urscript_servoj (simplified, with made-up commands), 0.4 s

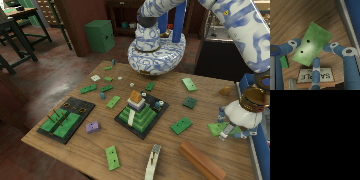R joints -44 57 7 72 -7 52 26, 445 429 865, 0 -1 -100, 90 45 -1, 49, tips 0 -43 147, 20 17 145, -22 17 144. Torso joints 571. Base. Camera 777 231 1318, -65 -31 -69, -37 93 -7
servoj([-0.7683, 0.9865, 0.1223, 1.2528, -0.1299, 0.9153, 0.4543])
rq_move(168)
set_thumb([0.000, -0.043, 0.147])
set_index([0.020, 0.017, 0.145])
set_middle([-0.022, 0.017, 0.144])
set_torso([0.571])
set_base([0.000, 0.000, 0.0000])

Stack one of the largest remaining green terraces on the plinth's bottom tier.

servoj([-0.5901, 0.7483, 0.1704, 1.4686, -0.1466, 0.9449, 0.1892])
rq_move(196)
set_thumb([0.000, -0.026, 0.143])
set_index([0.012, 0.007, 0.141])
set_middle([-0.015, 0.008, 0.141])
